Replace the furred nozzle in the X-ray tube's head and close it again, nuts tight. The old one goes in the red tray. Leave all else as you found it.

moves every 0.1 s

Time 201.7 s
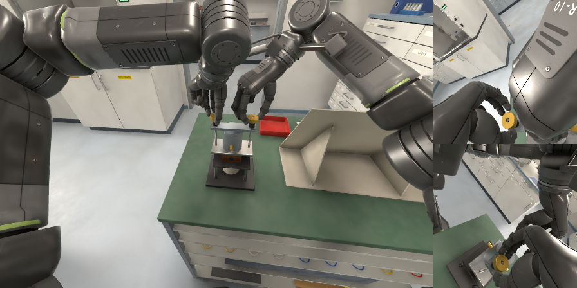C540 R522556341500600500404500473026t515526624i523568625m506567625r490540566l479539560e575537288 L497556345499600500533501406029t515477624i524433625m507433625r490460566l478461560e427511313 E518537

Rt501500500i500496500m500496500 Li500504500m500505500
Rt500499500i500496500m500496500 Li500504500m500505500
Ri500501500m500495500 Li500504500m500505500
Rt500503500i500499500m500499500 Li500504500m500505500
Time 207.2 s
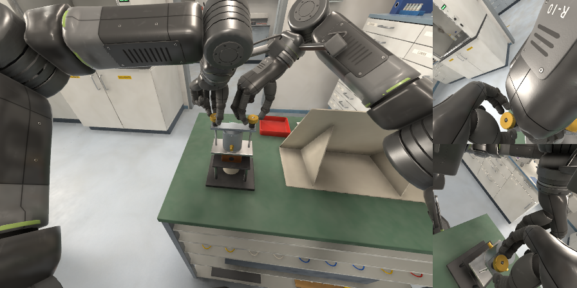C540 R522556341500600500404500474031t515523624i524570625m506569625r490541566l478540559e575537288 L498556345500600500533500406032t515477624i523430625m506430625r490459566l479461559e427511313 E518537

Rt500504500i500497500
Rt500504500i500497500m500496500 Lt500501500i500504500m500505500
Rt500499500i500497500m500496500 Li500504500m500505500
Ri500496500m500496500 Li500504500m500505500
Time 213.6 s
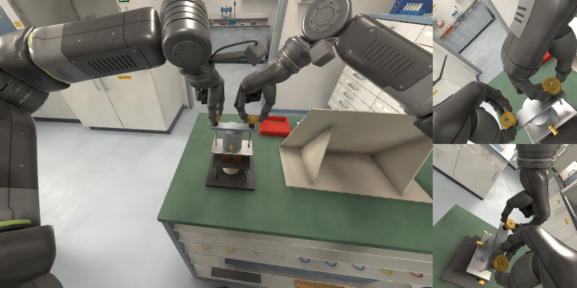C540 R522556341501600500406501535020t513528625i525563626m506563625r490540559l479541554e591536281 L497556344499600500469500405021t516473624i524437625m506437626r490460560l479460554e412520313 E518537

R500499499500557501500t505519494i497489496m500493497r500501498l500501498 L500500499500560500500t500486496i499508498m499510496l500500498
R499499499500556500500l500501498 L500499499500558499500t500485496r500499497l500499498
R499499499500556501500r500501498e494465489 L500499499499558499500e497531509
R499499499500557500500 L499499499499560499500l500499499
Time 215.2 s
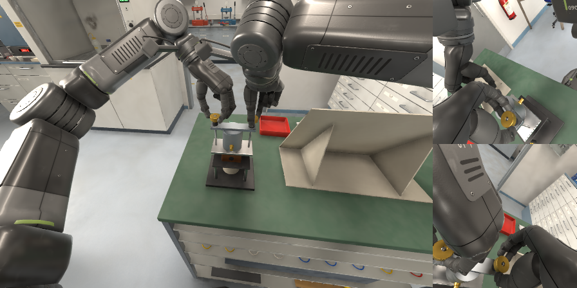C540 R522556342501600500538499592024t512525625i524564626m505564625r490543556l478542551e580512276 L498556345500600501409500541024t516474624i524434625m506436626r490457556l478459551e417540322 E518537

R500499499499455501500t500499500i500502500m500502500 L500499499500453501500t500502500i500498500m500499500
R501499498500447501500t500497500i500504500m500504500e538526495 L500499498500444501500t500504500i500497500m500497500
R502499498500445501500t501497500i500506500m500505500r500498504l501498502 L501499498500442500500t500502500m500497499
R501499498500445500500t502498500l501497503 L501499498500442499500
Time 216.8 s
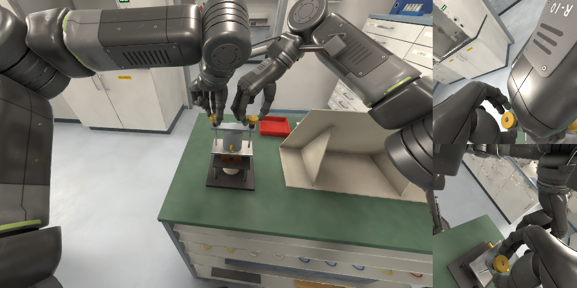C540 R522556341500600499404500473032t515523625i524571626m506570625r490540566l478539559e575537288 L497556345500600501533501406033t516477624i524430625m507429626r490460566l478460559e427512314 E518537

hold
R501499499501500500500t500504500i500497500m500498501 Lt499499501i500503500m500503500l500501501
Rt500506500i500494500m500496501 Lt499496501i500506500m500506500
Rm500495500 Lt500496500
Rt500501500i500494500m500494500 Li500506500m500506500
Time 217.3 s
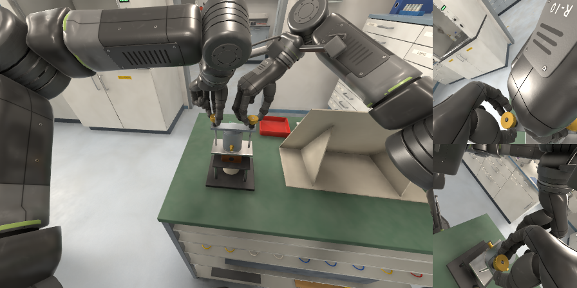C540 R522556341500600500404500473025t515526625i524567626m506567626r490540566l478539559e575537288 L497556345500600501533501406027t515475625i524434626m507433626r490460566l479461560e427512314 E518537

Ri500499500m500494500 Lt500499500i500506500m500506500
Rt501504499i499497499m500499499 Li500501500m500506500
Rt501512497i499495498m500497498r500500498l501500499 Lt501492498i499503498m500502498r500500499l500500499
Rt502518495i499492498m499495497r500500497l501500497 Lt501484496i498505498m499504497r500500497l501500497
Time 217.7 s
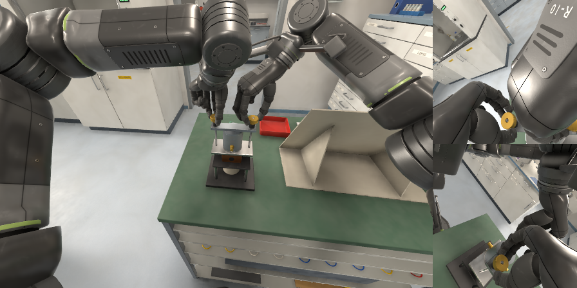C540 R522556341500600500404500473022t515527625i524565625m506564625r490540565l479539559e575537288 L497556345500600501533501406023t515476625i524437625m507438626r490460566l478461560e427512314 E518537

R501498498500504500500i499492498r500500497 L501499498500503500500t502482495i499507498m499505497
R500498498500523500500i499491498m500494498r500500497l501500497 L501498499500522500500t502487497i499506499r500500497l501499497e481506497
R500498498500544500500m500494498r500500497 L500498499499544500500m500505498r500500497l501499497
R500498498500558500500t503516496i498491497r500500497l500501498e551496476 L500498498500558500500t501487497m500505498r500500497
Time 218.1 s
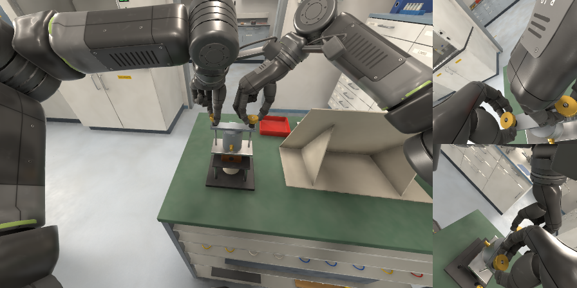C540 R522556341501600500400501491020t514529624i525565626m506563625r490540562l479539556e583537285 L497556344499600500516500401021t515474624i524438625m506438625r490460563l479461556e420514313 E518537

R500498498500560500500t503517495i498491497r500500497l500500498 L500498498500561500500t500485496i499507498m500506498r500500497l500500498
R500498498501559500500t504518495l500500498 L500498499500560499500t500483495i499508497r500500497l500500498e463529495
R500498499501558501500r500501497l500501498 L500499499500558499500m500507497l500500498
R499498499501557501500e504464483 L500498499500557499500t499483495i498509497r500499498l500499498
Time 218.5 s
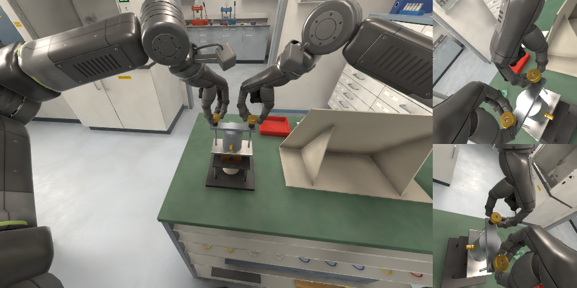C540 R522556341501600500429501571020t513528624i524564625m506562625r490540558l479540553e596530276 L497556344499600500434499425020t516472624i524437625m506437625r490460559l479460553e406525312 E518537

R499498499500556501500 L500498499500556499500e497532510
R499498499500558500500r500501499l500501499 L500498499500558499500
R499498500500560500500 L499499500500559500500r499499499l500499499
R498498500501562500500e454468506 L499498500500561500500
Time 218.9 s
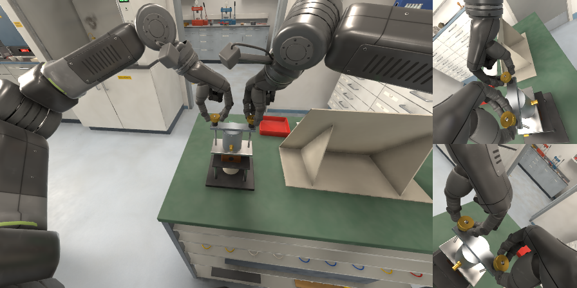C540 R522556341500600499497501600020t512528624i524564625m506562625r490541557l478541551e589516273 L497556345499600500400499490020t516472624i524437625m506437625r490459557l479459552e408536316 E518537

R499498500501562500500t506518495r499501499 L500498500500562500500
R499498500501548499500 L500498499500548499500t498484495r500499499
R499498501500527499500 L500499499500526500500
L500498499501508500500
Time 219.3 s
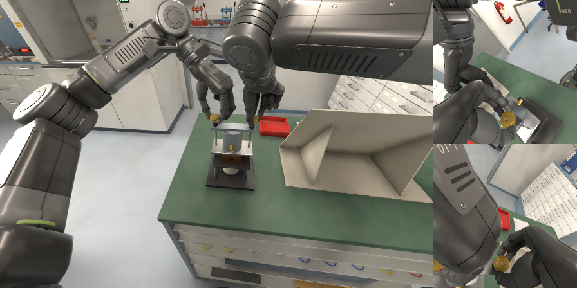C540 R523557341500600501556499583020t512528624i524563625m506562625r490542556l478542551e575509276 L498557345501600499414501550020t516472624i524436626m506437625r490458556l478458551e420540322 E518537

L500498499
hold
Rt505513497i499494499m500496499r500501500 Lt499489497i499507498m500506498
R499498501500498500500t502504500i500498500m500499500r500501500 L500498500500498501500t500497499i500502499m500502499
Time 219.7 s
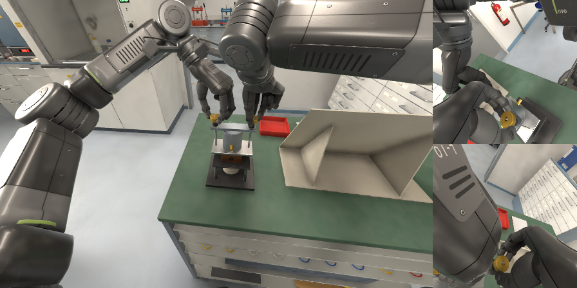C540 R523557341500600500557499582020t512528624i524563625m506562625r490542556l478542551e574509277 L498557345500600500414500552021t515472624i524436626m506437625r490458556l478458551e420540323 E518537

R499498501500495500500t500499500i500501500m500501500r500499500 L500499500500495501500t500501500i500499500m500499500
R499499500500490500500t500499500i500502500m500502500r500499500 L500499500500489500500t500501500i500499500m500499500
R499499499499482500500t501499500i500503500m500502500e515503496 L499499499500481500500t500502500i499499500m500498500
R500499499499466500500t501499500i500503500m500502500 L499499499500466500500t500503500i499498500m500498500e475494489
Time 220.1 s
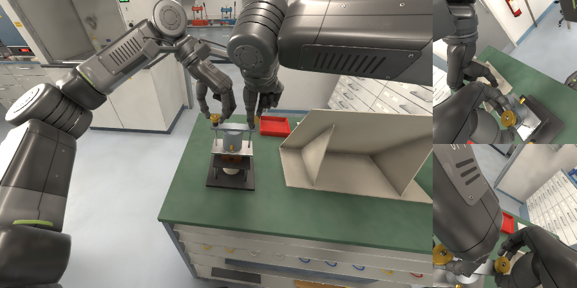C540 R522556342500600500546499589025t511524625i524565625m506565625r490542556l478542551e577510275 L498556345500600500408500539025t515474624i524433626m506434626r490458556l478458551e417539321 E518537

R501499498499452500500t502497500i500505500m500505500r500500502l500499501 L500499498500453501500t500504500i499495499m500495499r500501502l500501501
R502499498500445501500t503498499m500505500r500499504 L501498498501445500500t500502500r500500504l500501503
R502499498500443501500l501498505e537531497 L502499498501442500500r500501503l500501503
R502499499500443501500t502500500m501502500r500499506l501499504 L501499498501443499500r500501506l501501505
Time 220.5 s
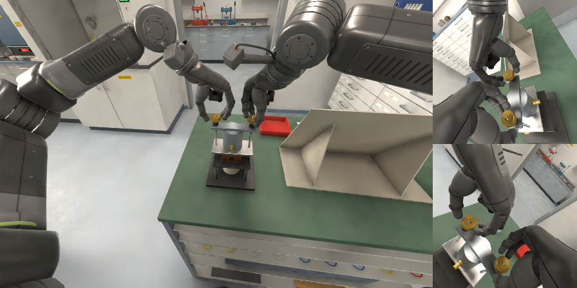C540 R522556341501600499471501596033t514522624i524570625m506570625r490541560l478540554e592519273 L497556345499600500407499464033t515477624i523429625m506429625r490459560l478460554e406535315 E518537

R501498499500442500500t501501500 L501499498500443499500i500501500l500501503e497475490
R501499499500443500500r500500504l500500502 L500499498500443499500r500501504l500500503
R501499499500443501500r500500502 L501498499500442500500r500500502l500500502
R501500499500442501500r500500502l500500502 L501498499500442500500r500500502
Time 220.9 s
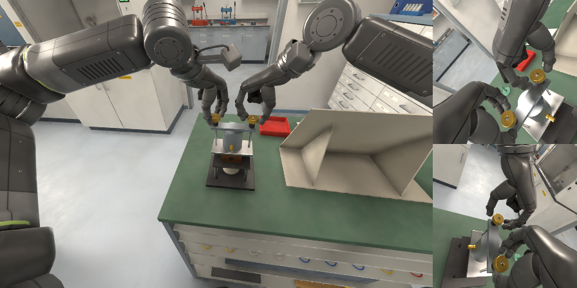C540 R522556341500600499413501550032t515523624i524570626m507571625r490540565l478539557e595532277 L497556345500600500457500410033t515477624i523430625m506429625r490460565l478460558e408526313 E518537

R500499499500441501500 L502498499500442500500l501500501e539471506
R500499499501441500500l500500502 L501499499500442500500l501500501
R500499498501447500500 L501499498500446501500e546466499
R500499498501466500500l501500501 L500499498500465501500
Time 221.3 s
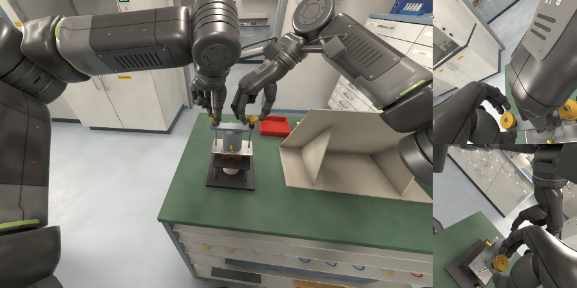C540 R522556341500600500402500479032t515523624i524570626m507571625r490540566l478539559e579537286 L497557345500600500527500404033t515477624i523430625m506429625r490460566l479460559e424515314 E518537

R500499498500485500500
L500499498500497500500
hold
hold
Ri499499500m500499500 Li500499500
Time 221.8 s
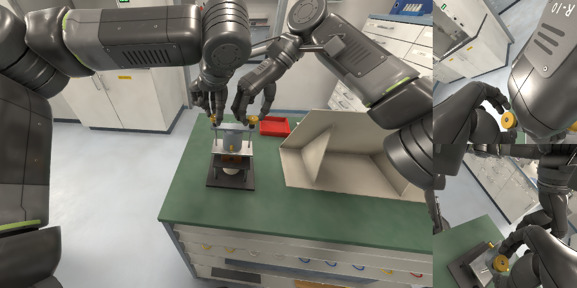C540 R522557341500600499404500473032t515523624i524570626m507571625r490540566l479539559e575537288 L497557345500600500534500406033t515477624i523430625m506429625r490460566l479460559e427512313 E518537

Rt500505500i499494500m500495500 Lt500496500i500503500m501504500
L501498498
Ri500494500m500495500 Lt500496500m500504500
Rt500499500i500499500m500495500 Lt500501500i500503500m500504500
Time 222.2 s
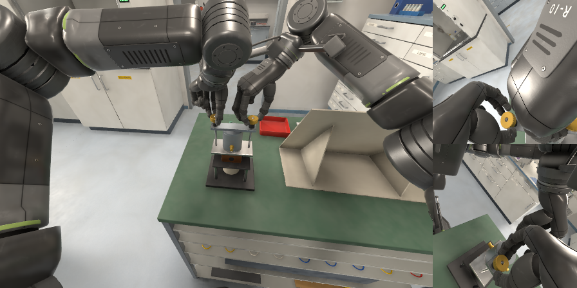C540 R522557341500600500404500473024t515526624i524566626m507566625r490540566l479539559e575537288 L497556345500600500533500406027t515475624i523432625m507433625r490460566l479460559e427512314 E518537

Rm500495500 Lt500502500i500503500m500504500
Rm500497500 Li500503500m500504500
Rt501507499i500494499m500497499r500500499 Li500503500m500504500
Rt501513497i499492498m499495497r500500497l500500497 Li500503500m500499500
Rt501511497 Li500503500
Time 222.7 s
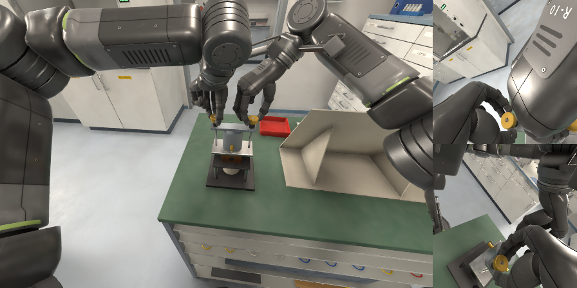C540 R522557341500600500404500473022t515526624i524565626m507563626r490540566l479539559e575537288 L497556345500600500533500406025t515476624i523436625m506437625r490460566l479460559e427512313 E518537

Rt501512497i499493498r500500497 Lt500498500i500499500m500501500
Rr500500497l501501498 Lt501492499i500502500m500505499r500500499
Rl501501498 Lt501489498i499503499m500506498r500500497l500500497
R501498499501514500500i499492497m500495498r500500497l501501498 L501499498500514500500t500492498
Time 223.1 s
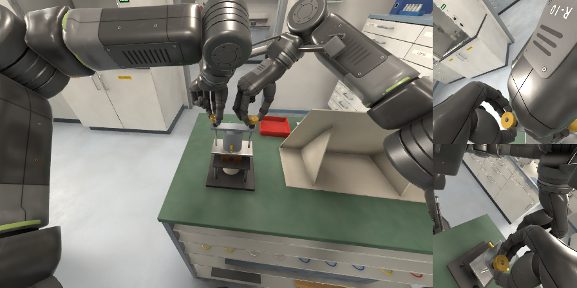C540 R522557341500600500403500474021t515527624i524564626m506562625r490540561l479540555e575537288 L497556345500600500533500405022t515474624i523437625m507437625r490460564l479460557e427512313 E518537

R501498499501535500500t501512497r500500497l500500498e539500486 L501499499500536500500t500491498i499504499m499506498r500500497e469512496
R502498499501552500500t501513497i498492498l500500498 L501499499500554500500t500490498i500505499r500500497l501499498
R501498498500558500500t501514496i498491497m500495498r500501497l500500498 L501499498500561500500t500489498l501499498
R501498498500559501500t502516496i498490498m500494498l500501498e536481475 L500499498500562500500t500487497i499506498m500507497r500500497l500499498e458533496
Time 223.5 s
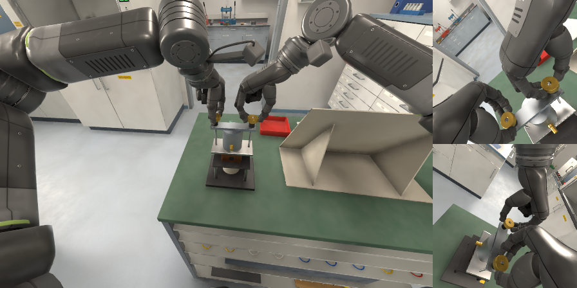C540 R522556341501600500408501538020t513527624i524564625m506562625r490540558l479541552e590535281 L498556344499600499465499406021t515473624i524437625m506437625r490460561l479459555e413519312 E518537

R500498498501558501500t503516496i498490497 L500499499500560500500t500486496i499507498m500508497r500500497l500500498
R500498498501557501500r500501499 L500499499500559500500t500485496l500500498
R500498498500557500500 L500499499500559499500r500499498l500499498
R500499499500556501500e484462492 L499499499500559499500r500499498e505531513
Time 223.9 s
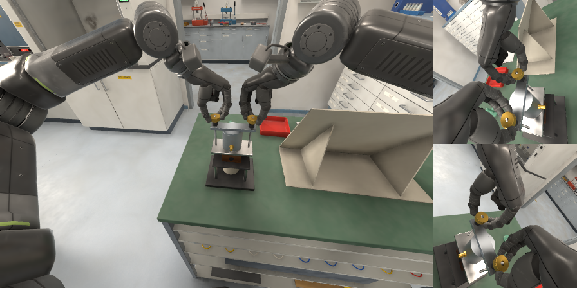C540 R522556341500600500451500587020t513527624i524564625m506562625r490541557l478542551e596524274 L498556344499600500414499450021t516473624i524437625m506438625r490460558l479459552e405530313 E518537

R499499499500558500500t505517495r499502499 L499499499500560500500l500499499
R499498499500559500500 L500499499500561500500
R499498499500560499500e452471506 L500499500500562500500i498508497m500509496r499499499l500500499
R499498499501549499500 L500499500500552500500
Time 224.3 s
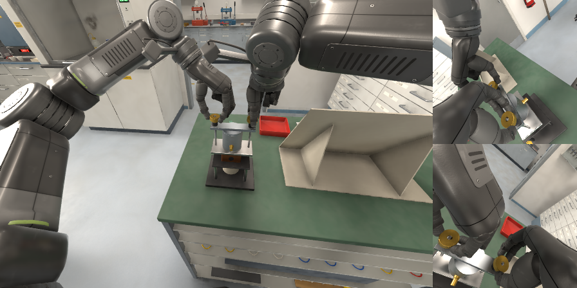C540 R522556341500600500534500594020t513527624i524563625m506562625r490543556l478542551e583511274 L498556345500600500407500536021t516473624i524436625m506438625r490459556l478458551e414539320 E518537

R499498499501529499500 L500499499500531500500
Lt498486496m500508497r500498499
L499499499
hold
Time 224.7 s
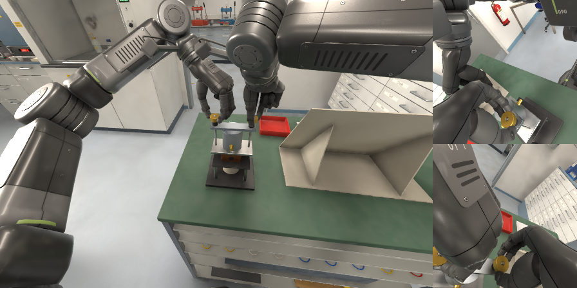C540 R523556341500600501548499587020t513527624i524563625m506562625r490543556l478542551e576508275 L498556345501600500414501552021t516472624i523436625m506437625r490457556l478458551e420540323 E518537

Rt505514496i499493498m500495498 Lt498489497i499507498m500507497
R498498500500498500500t502505499i500497499m500498499 L499499500500498501500t500496499i500503499m500503499
R498498500500496500500t500499500i500501500m500501500 L499499500500496501500t500501500i500499500m500500499r500501500
R499498500499491500500t500499500 L500499499500490501500t500501500i500499500m500499500e492494496
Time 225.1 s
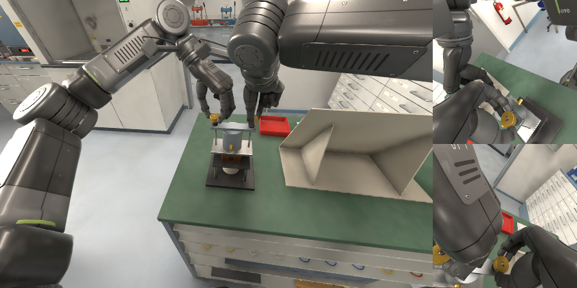C540 R522556342500600501545499589023t512525624i524564625m506563625r490543556l478542551e577509275 L498556345501600500413501549023t516473624i524434625m506436625r490457556l478458551e419540322 E518537

R499499499499485500500t501499500i500502500m500502500 L500499499500484501500t500502500i499499500m500499500
R500499499499471500500t501499500i500503500m500502500 L500499499500469501500t500503500i499498500m500498500
R500500498499457501500t501497500i500506500m500506500r500499501l500500501e536519495 L500499499500455501500t500504500i500497500m500497500
R502499498500448501500t501497500m500507500r500498504 L500498498500445501500t500502500i500497499m500497499
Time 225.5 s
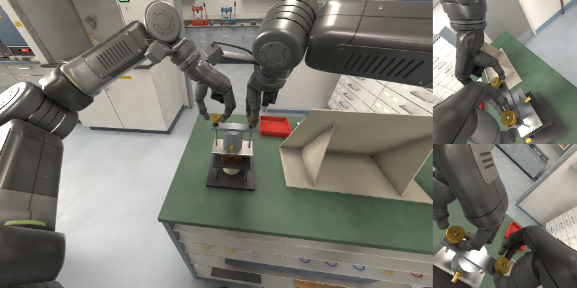C540 R522557341500600499504501600031t513522624i524569625m506568625r490542557l478542552e586513273 L498557345499600500400499505030t516477624i523431625m506433626r490458556l478458551e412538318 E518537

R502499498500445501500t502498500m500505500r500499503l501498505 L501498497501443500500
R502499498500445500500t502501500r500499506l500499503 L501499497501443500500i500499500
R501499499500445500500r500499505l501497504 L501499498500442500500m500498500r500502503l500501504e496477490
R501499500500445501500m500499500r500500504l501498503e503532512 L501499499500442499500t499500500r500502506l500501503
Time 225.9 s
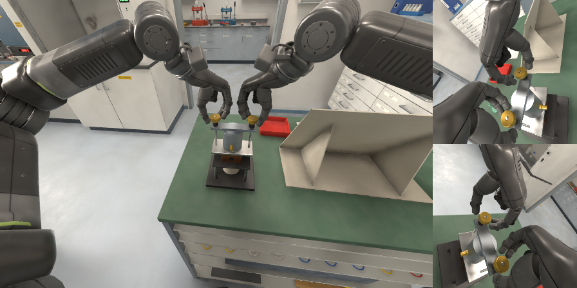C540 R522556341501600499437501578033t515523624i524570625m506571625r490540563l479539556e596525274 L497556345499600500424499435032t516477624i523430625m506430625r490459558l478459553e405531313 E518537

R501499500500444501500r500500502l501499503 L501498499500442499500r500501505l501502505
R501498499501444501500r500500502 L501497499501442500500r500500503l500501502
R500500498501444500500 L501499499500442500500r500500502l500500502
R500500499501445500500l500501501 L502499499500443500500r500500502l500500502e545472505
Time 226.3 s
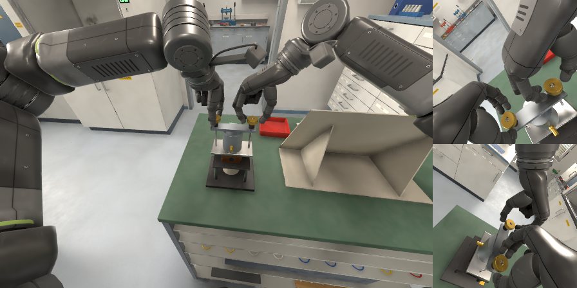C540 R522557342500600500401500515032t515523624i524570625m506570625r490540565l479539559e589536282 L497557345500600500490500401033t515477624i523430625m506430625r490460562l478460556e414521314 E518537

R500499499500447500500r500500501 L501499498500445500500r500500502e548471502
R500499498500463500500l500500501 L500498498500461501500r500500502
R500497497501482500500 L500498498500481501500r500500502l501500502
Lr500500502
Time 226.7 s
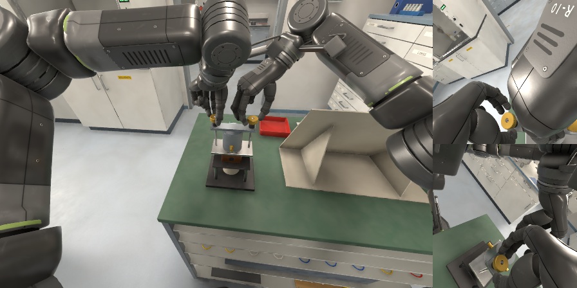C540 R522556341500600500404500473032t515523624i524570625m506570625r490540566l478539560e575536287 L497556345500600500533500406033t515477624i523430625m506430625r490460565l479460558e427512314 E518537

hold
L501499499500500500500l500501501
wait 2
Rt500505500i500495500m500495500 Lt500496500i500504500m500504500
hold
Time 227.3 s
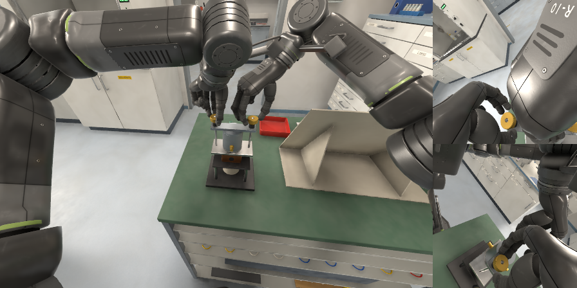C540 R522556341500600500404500473032t515523624i524570625m506570625r490540566l478539560e575536287 L497557345500600500534500406032t515477624i523430625m506430625r490460566l478461560e427512314 E518537

Ri500495500m500495500 Lt500496500i500504500m500504500
Rt500499500i500495500m500495500 Lt500501500i500504500m500504500
Ri500499500m500495500 Li500504500m500504500
Rt500502500i500499500m500499500 Li500505500m500504500
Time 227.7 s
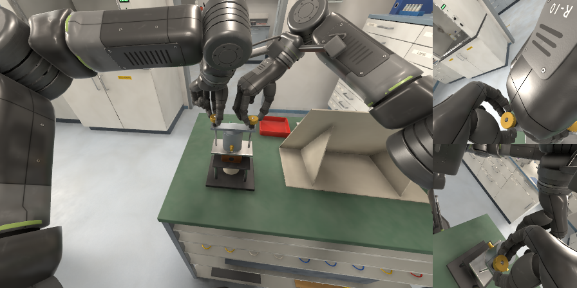C540 R522556341500600500404500473024t515525624i524565626m506563626r490540566l478539560e575536288 L497556345500600500533500406026t515476624i523436625m506436625r490460566l478461560e427512314 E518537

Rt501510498i499496498m500497498r500500499l500500499 Li501500500m500502500
Rt501514497i499493498m500496497r500500497l501500497 Lt500493499i500502499m500502499
Rt501512497m500495498 Lt501486497i499505498m500504498r500500497l501499498
Rt500512497i499493498m500494498r500500497l501501497 Lt502482496i498508498m499507497
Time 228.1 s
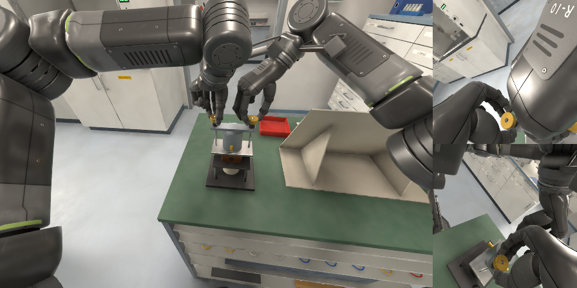C540 R522556341500600500404500473021t515528624i524565625m506563625r490540564l479539557e575536287 L497557345500600500533500406023t515475624i524437625m506437625r490460565l479461559e427512314 E518537

R501499499500510500500r500500497l501501497 L501499498500510500500r500500497l501500497
R501499499500530500500i499492498e533501488 L501499499500532500500t502483496i499509498m500508497r500500497l501500497e472510496
R501499499500549500500t501513497r500500497l500500498 L500499499500551500500t501484496i499509497r500500497
R501499499500558500500t502514496i498492498m500494497l500500498 L500498498500560500500r500500497l500500498
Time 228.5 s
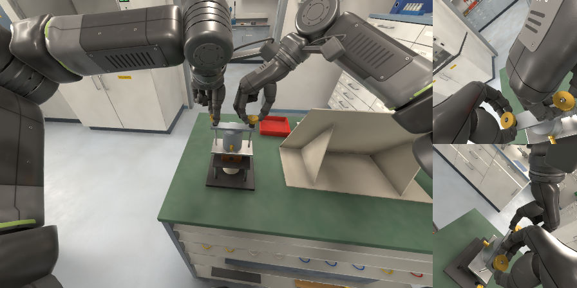C540 R522556341501600500400501497021t514528624i524564625m506563625r490540561l479540555e585536284 L497556345499600500509500400021t516473624i524438625m506438625r490460562l479461556e418516313 E518537

R500499499500559501500t503516496i498491498m500493497r500501497l500500498e537482475 L500499499500561500500r500500497l500500498e458532496
R500499499501557501500t503517495r500501497l500501498 L500499499500560499500
R500499499501556501500 L500498499500559499500t499484495r500499498l500499498
R500500499501556500500r500501498l500501499 L500499499500559499500
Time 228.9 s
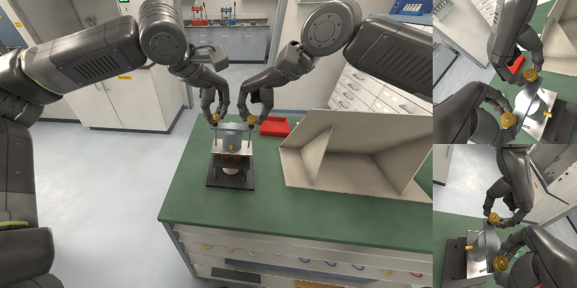C540 R522556342501600500426501567020t515528624i524564626m506562625r490541557l479540552e596528275 L497557345499600500435499424021t516473624i524437625m506438625r491460558l479460553e405528312 E518537

R499499499500557500500e486461490 L500499499500559500500e504530511
R499499499500557500500 L499499499500559499500r499499499l500499499
R499499500500558500500r499502499l500501499 L499499499499560500500
R499499500500559500500e454469504 L499499500499562500500
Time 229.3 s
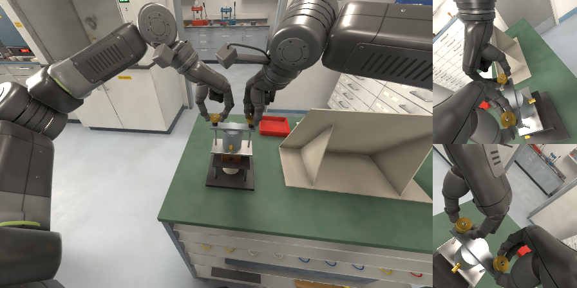C540 R522556342500600500501500600020t514527624i524563625m506562625r490542556l478541551e588514273 L497556345499600501400499502021t517472624i524436625m507437625r490458557l478459552e409538318 E518537

R499499500501554500500 L500499500499556500500t498486496i498510497r500499499l500499499
R499499500501534500500 L500499499499536499500
R499499500500514500500t506518495
R499499500499503500500
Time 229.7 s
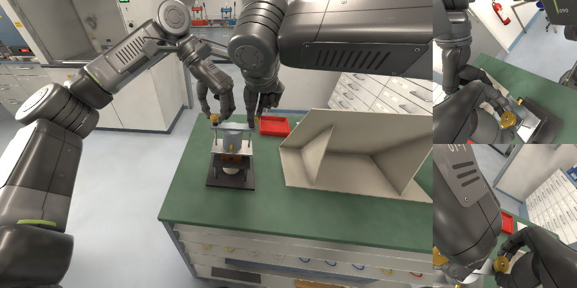C540 R522556342500600501547499588020t512527624i524562625m506562625r489543556l478542550e576507274 L498556345501600500414500551021t516472624i524436625m507437625r490458556l478458551e420540323 E518537

hold
R499499500t506517496i499494498m500495498 Lt498487497i499509497r500499500
R499499500500499500500t503508498i499497499m500498499 L499498500500499501500t499494499i499504499m500504499
R499499500500497500500t500499500i500501500m500501500 L499498500500497501500t501500500i500499500m500499500r500501500
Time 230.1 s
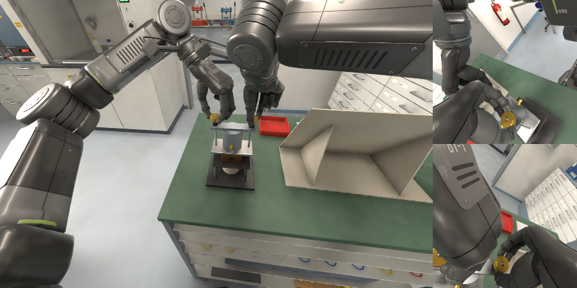C540 R522556342500600501548499588021t513526624i524562625m506562625r489543556l478542550e576507274 L498556345500600500414500551021t516473624i524436625m507437625r490457556l478458551e420540323 E518537

R499499500500492500500 L499499500500492501500t500501500r500501500
R499500499499487500500t500499500i500502500m500502500 L500499499500486500500t500502500i500499500m500499500
R500500498499474500500t501499500i500503500m500502500 L500499499500472500500t500503500i499499500m500499500e477496490
R500499498499460500500t500497500i500504500m500504500 L500499499500457500500t500504500i499497500m500497500
